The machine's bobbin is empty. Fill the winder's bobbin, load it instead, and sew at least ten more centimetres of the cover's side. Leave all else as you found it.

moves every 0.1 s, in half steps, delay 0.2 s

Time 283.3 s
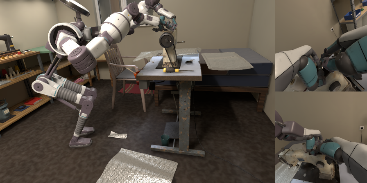C522 R531524588524567571595501468000t548599616i541643646m508549590e424546484 L554528592506600502412505547008t526462633i527424635m509444579e476521695

Rt499498500m500501494
Lt501492497i501507497
Rt499499500 Lt500495499i500504499m500500499
R498502501 Lt500496499
R498504501
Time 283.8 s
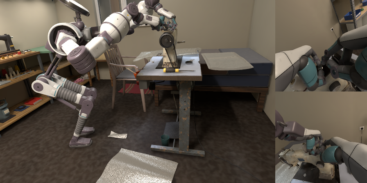C522 R531524587524566571595500468000t544596617i540636650m508550580e423546484 L554528592506600502412505547008t525463633i526424635m509444578e476521695

R497504503 Li501504498
R497504503
R497506503498500500500
R498506501
R498504501
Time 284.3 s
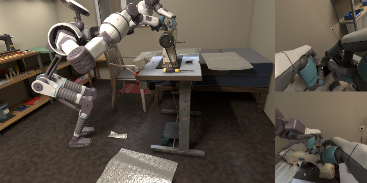C522 R530525588524567570595500468000t544596617i540636650m508550580e423546484 L554528592506600502412505547008t525463633i527424635m509444578e476521695

hold
hold
L500502500
hold
hold
R501504502 L500502500
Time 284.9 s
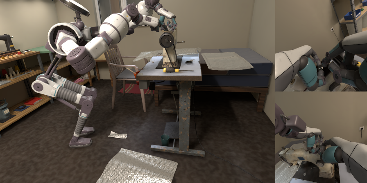C522 R530526588524567570595500467000t544596617i540636650m508550580e423546484 L554529592506600502412505547008t525463633i527424635m509444578e476521695

R503508503
R503508503
R502504500502502500500
Lt501495498i501506497m500500501
R500500500500500500500 Lt501494498i501507497
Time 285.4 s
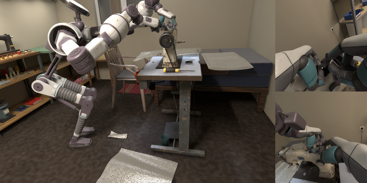C522 R530527589524567570594500467000t544596617i540636650m508550580e423547484 L554529592506600502412505547008t525463633i527424635m509444578e476521695

Lt501495499i501506498
Lt500496499i500504498
hold
R502500500 Lt501495499i501505498
R503500503 Lt501496499
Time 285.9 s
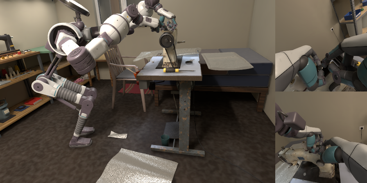C522 R530527589525567570594500467000t544596617i540636650m508550580e423547484 L554529592506600502412505547008t525463633i526424635m509444579e476521695

R505500505
R505502505
hold
R501502502
R501500502
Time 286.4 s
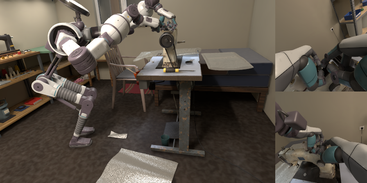C522 R531527589525567570594500467000t544596617i540636650m508550580e424547485 L554529592506600502412505547008t525463633i527424635m509444579e476521695

hold
R500500500
R500502500
hold
hold
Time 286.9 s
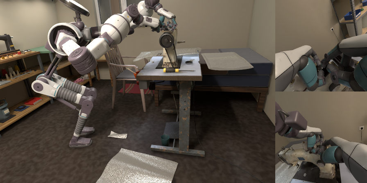C522 R531527590525567570594500467000t544596617i540636650m508550580e424547485 L554529592506600502412505547008t525463633i527424635m509444579e476521695

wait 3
R500502500
hold
R500504500
R501502502
R503502503
hold
R503502503i501500500 Lt500495499
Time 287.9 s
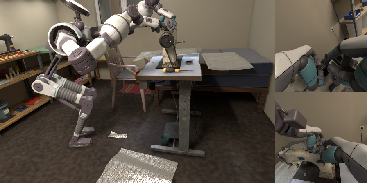C522 R531527590525567570594500467000t544596617i540636650m508550580e424548485 L554529592506600502412505547008t525463633i527424635m509444579e476521695

Lt500494498i501507497
Lt500493498i501508496
Lt501494499i501507497
Lt501497499i501505498m500500499
R503502505
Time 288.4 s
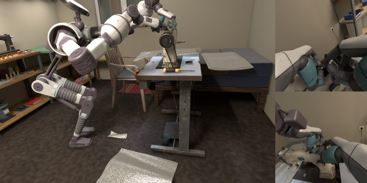C522 R531527590525567570594500466000t544596617i540636650m508550580e424548485 L554529592506600502412505547008t525462633i526424635m509444579e476521695

Lt501495498i501506497
R503502505i501501499 Lt500494498i501507497
Ri502501499 Lt501493498i502508496
Lt501492498i502509496
Lt501493498i501508496
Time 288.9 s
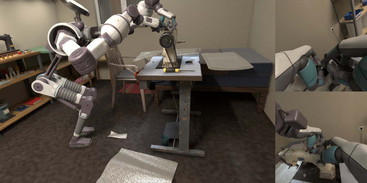C522 R531527590526567570594499466000t544596617i539635649m508550580e424548485 L554529592506600502412504547008t525462633i527424635m509444578e476521695

Lt501492498i501509496
Lt501494498i501508496
R503500505i502500500 Lt501497499i501505498
R504500507
hold
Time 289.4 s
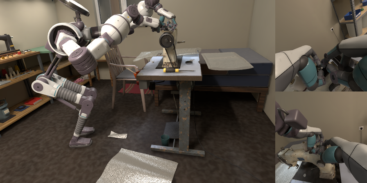C522 R532527590526567570594500466000t544596617i540635649m508550580e425548485 L554529592506600502412505547008t525462633i526424635m509444578e476521695

Lt500495498i501506497
Lt500493498i501508496
Lt501492498
Ri503501500 Lt502491497i502510495
Lt501492498i501509496
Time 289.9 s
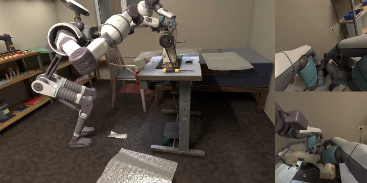C522 R532527590526567570594500466000t544596617i539635650m508550580e425548485 L554529592506600502412504547008t524462633i526424635m509444578e476521695

Ri503502500 Lt501491497i502510495
R502500507i503503499
Lt501492498
R504500507i504503499
Lt501493498i501509496
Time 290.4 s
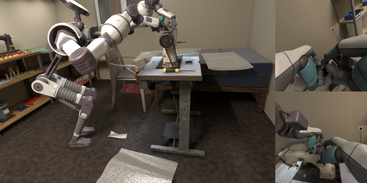C522 R532526590526567570594500465000t544596617i539635650m508550580e425548485 L554529592506600502412505547007t524462633i527424635m509444578e476521695

Li501508497
Ri504504498 Lt502492497i502509496
Lt502491497i502511495
R502500507
hold
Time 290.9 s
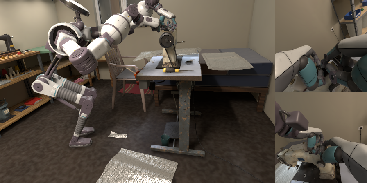C522 R532526590526567570594500465000t544596617i539635650m508550580e425548485 L554529592506600502412504547007t525462633i527424635m509444578e476521695

Ri504504498
Lt501493498i502508496
hold
Ri499499501
Ri498498501 Lt500497499i500505498
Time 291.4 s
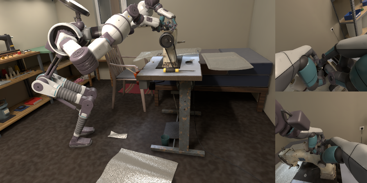C522 R532526591525567570594500467000t544596617i544640648m508550580e426548486 L554529592506600502412505547007t525462633i527424635m509444578e476521695

R499500498498500501500i498497501
R497500497495500503500i497497501
R493500494495498503500i497497501 Lt501495499
R491502494495498503500i497498501 Li501506497
R490504491495500503500i497498501 Li501505498
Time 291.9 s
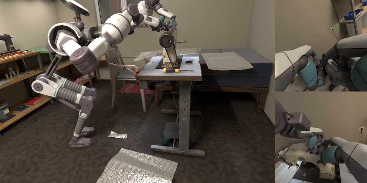C522 R531526590524568569595500467000t544596617i542637649m508550580e426547486 L554529592506600502412505547008t525463633i526424635m509444578e476521695

R493508494495500503500 Lt501494498i501506497
R497510497i500501500 Lt501495499i501505498
R499512498i501500500 Lt501496499
Lt500495499
R502508499500500502500i498499500 Lt500494498i501506497
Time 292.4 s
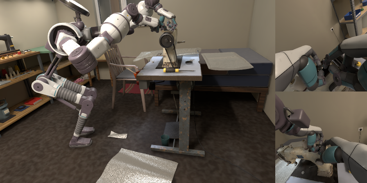C522 R529528589523571567595500468000t544596617i542637649m508550580e424547485 L554529592506600502412505547008t525463633i527424635m509444578e476521695

R502506500 Lt500493498i501508497m500500501
Lt501492497i501509496
Ri496499501 Lt501491497i502510496
Lt501490496i502510495
R504504501i495499501 Lt501492497i501508496
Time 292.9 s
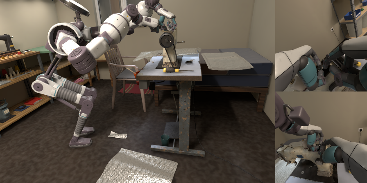C522 R529528589523571567595499468000t544596617i542637649m508550580e424547485 L554529592506600502412505547008t525462633i526424635m509444579e476521695

Lt501496499i501505498m500500499
R505506503 L502500500t501497499
R505506503i496499501 Li501505498
hold
Lt500496499
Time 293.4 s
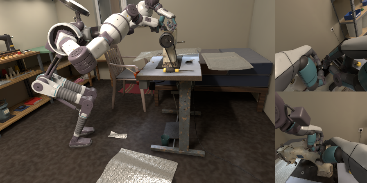C522 R530528589524571567595499468000t544596617i541636650m508550580e425547485 L554529592506600502412505547008t525463633i527424635m509444578e476521695

Ri496501499
hold
hold
R504502499
R505496497 Lm500500501
Lt501495498i501506497
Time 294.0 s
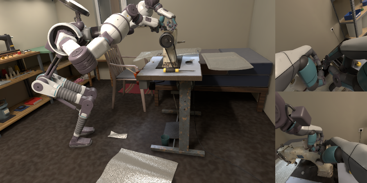C522 R530528589524571567595499468000t544596617i540636650m508550580e425547485 L554529592506600502412505547008t525463633i527424635m509444578e476521695

R505500497i498501500 Lt500496499i500505498
hold
Ri499502500
Ri500502499
hold
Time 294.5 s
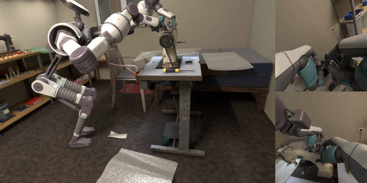C522 R530527589523571567595499468000t544596617i538635650m508550580e426547486 L554529592506600502412505547008t525463633i526424635m509444579e476521695

Ri500502499
hold
R502502500
R504502501
R503502503
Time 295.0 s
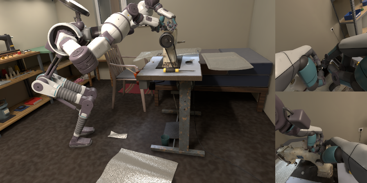C522 R530527589523571567595500468000t544596617i540637649m508550580e426547486 L554529592506600502412505547008t525463633i526424635m509444579e476521695

R503502503
Ri500501500
hold
hold
R501502502
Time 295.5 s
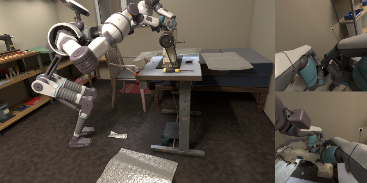C522 R531527589523571567595500468000t544596617i540637650m508550580e426547486 L554529592506600502412505547008t525463633i526424635m509444579e476521695

R503500503
hold
Ri501500499
R501502502
Ri501500499
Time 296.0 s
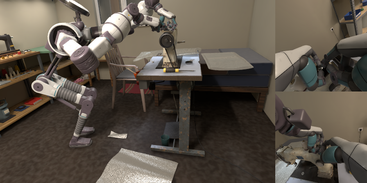C522 R531527589523571567594500467000t544596617i539637650m508550580e427547486 L554529592506600502412505547008t525463633i526424635m509444579e476521695

hold
Ri501498501
R498500501
R496500501
hold
hold
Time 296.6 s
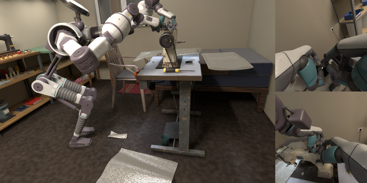C522 R531527589523571567594500467000t544596617i540637649m508550580e427547486 L554529592506600502412505547008t525463633i526424635m509444579e476521695

hold
L500498500
hold
Ri500499501
L500498502
hold
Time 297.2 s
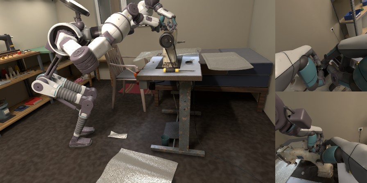C522 R531527589523571567594500467000t544596617i540636649m508550580e427547486 L554528592506600502412505547009t525463634i526424635m509444579e476521695

hold
Lt501494498
Lt501492497i501507497
R501502502 Li501508496
R503502505i499499500 Lt501491496i502509496
Lt501490496i502510495
R503502505
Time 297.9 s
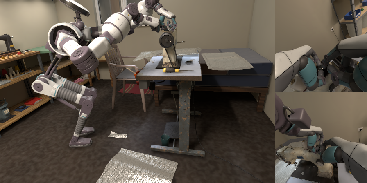C522 R531527589523571567594500467000t544596617i540636650m508550580e427547486 L554528592506600502412505547008t525462633i526424635m509444579e476521695

Lt501489496i502511495
Ri501500500
hold
hold
R503500505
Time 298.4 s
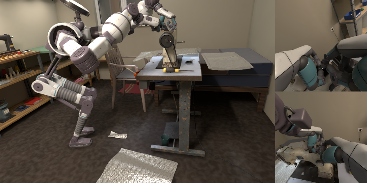C522 R531527590524571566594500467000t544596617i539635650m508550580e427547486 L554528592506600502412505547007t525462633i527424635m509444579e476521695

hold
R503500505i502501500
hold
hold
R502500507
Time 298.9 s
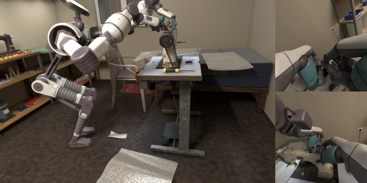C522 R531526590524571566594500466000t544596617i539635650m508550580e427547487 L554528592506600502412505547007t525462633i527424635m509444579e476521695

R502498507
Ri503502499
hold
R501500504 Lt501491496
Lt502490496
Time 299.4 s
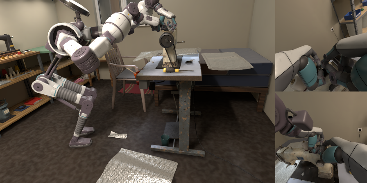C522 R531526590524571566594500466000t544596617i539635650m508550580e428547487 L554528592506600502412505547007t525462633i527424635m509444579e476521695

Ri503502499
R503500505 Lt501494498i501508497m500500499
R502498507i503502499 Lt501496499i501506498
R502496507
Ri504502499 Li501506497
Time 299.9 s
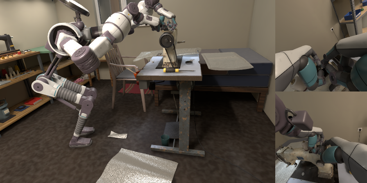C522 R531526590524571566594500466000t544596617i540636650m508550580e428547487 L554528592506600502412505547008t525462633i527424636m509444578e476521695

Lt500495498
Ri500501499
Ri499500500
Ri498500500 Lt500496498i500504498
R503498495i498499501 Lt500499499i500502499
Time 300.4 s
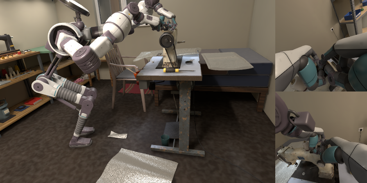C522 R531525591523571567595500468000t544596617i543638648m508550580e429547487 L554528592506600502412505547008t525462634i527424636m509444578e476521695

R507494487i498499501 L502500500t501500500i501500500
R509488480i498499501 L502502500t500501500i500499500
R510484476
R509486478i499499500 L500502500t500501500i500499500
R509490481 Lt500502500i500498500
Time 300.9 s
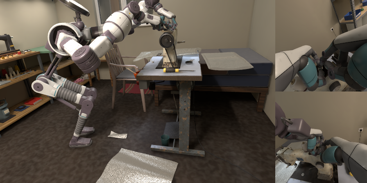C522 R533523587522571567595500468000t544596617i540637650m508550580e428546487 L554528592506600502412505547010t525464634i526422636m509444578e476521695

L500502498t500503500i500497500
R503498497 Lt500502500i500498500
R500500500 Lt500499500m500500501
Lm500501507
Lt499498500
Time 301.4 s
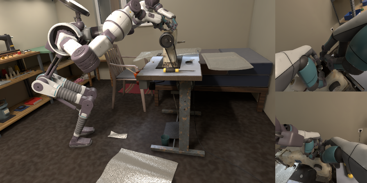C522 R534522585522571567595500468000t544596617i540636650m508550580e428546487 L554529591506600502412505547014t525466634i527419636m509444579e476521695

Lm500500507
Lm500500507
Rt501500500i500501500 Lm500501505
Rt509504499i500510496m500498511 Li499500499
Rt520513494i499524486m499513551
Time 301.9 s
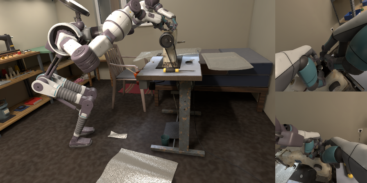C522 R534522585523571567595500468000t544596617i540636649m508550580e428546487 L554529591506600502412505547012t524465634i527419636m509446590e476521695

Rt524521486i498529480m499571574
Rt518525478i498527478m498630536 Lt500500499
Rt509521477m500621489
Rt501511486i499509490
Rt498504495i499502498m500513490
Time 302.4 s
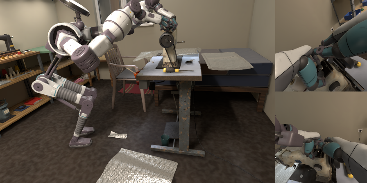C522 R534522585523571567595500468027t575624596i538673624m506669643e428546487 L554529591506600502412505547011t524465633i526419635m509446590e476521695

Rt501495505i494484516m499483513
Rt499479514i488445535m499429525
Rt489462517i490408533m501386492
Rt473450508i495407513m503399448
Rt462449494
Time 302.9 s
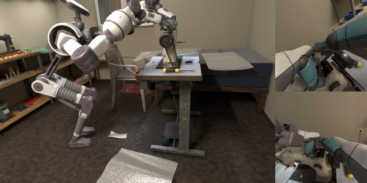C522 R534522585523571567595500468000t564600608i525604659m506582642e428546487 L554529591506600502412505547012t524465633i526419635m509446590e476521695

hold
Rt484482495i503481496m501497491 Lt500499500
Ri502491497m500500494
Rt498498499i500498499 Lm500500501
R502502499t499499499i499502501 Lt500498500i500503500m499500503
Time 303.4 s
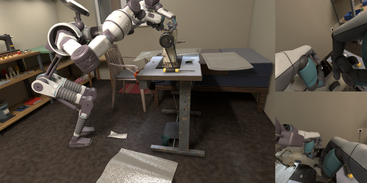C522 R534522585523571567595500468000t531556601i526560653m509554595e428546487 L554528592506600502412505547011t524464633i526419635m509446590e476521695

R506500499502498499500i500500501 Lt500501500i501505500
R513498499502496499500i500498499
R519498498502494499500e505498503 L500500500502500500500i500502500
R521500497502494499500 Lt500496499i500502499m500500499
R521500497504494499500i500501500 L500500500t501492498i501505498m501500496
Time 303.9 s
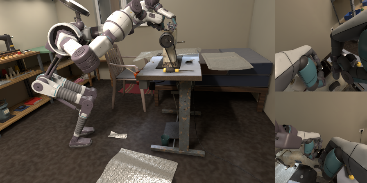C522 R537522585521570568596500471000t530554600i526559653m508555593e428546487 L554529591506600503412504547010t524465633i526423635m508446593e476521695

R521500499504494499500 Lt501489496i501508496
R523498499504496499500 Lt501491497m500500496
R523500499502496499500 Lt501491497i502509496m500500496
R527502498504494499500i500503501 L502502500500502500500m500500496
R528504496504494499500i499503501 Lm500500496
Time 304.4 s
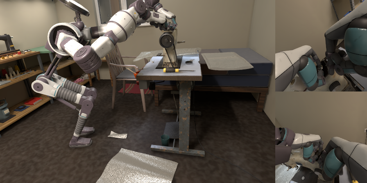C522 R541521584518568571597500475000t530553600i526556652m508555593e431547489 L554528592506600503412504547006t524462632i527424635m509446587e476520695

R525500498504494499500i499503501 Lm500500496
R521498499502494499500i499502501
R521500499502494499500 Lm500500496
R519500498502496499500i500499500 L502500500502500499500
R516500500502496499500
